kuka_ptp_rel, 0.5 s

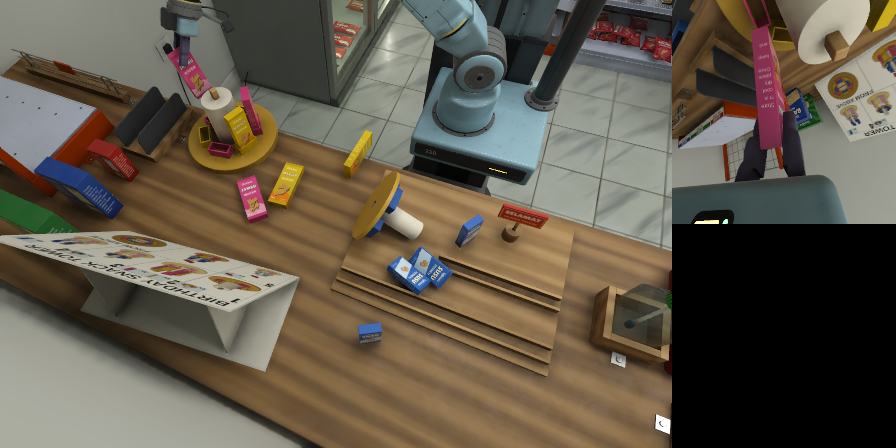R joints 76 40 11 65 6 70 -70, 372 -595 1059, 55 -11 -83, 41 90 16, 16. Torso joints 457. Base. Camera 887 39 1604, -42 -25 -87, -40 92 -7

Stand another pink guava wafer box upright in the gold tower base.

PTP_REL {A1 2.83, A2 1.82, A3 4.22, A4 7.67, A5 3.45, A6 -10.29, A7 -1.98}
GRIP(0.0)
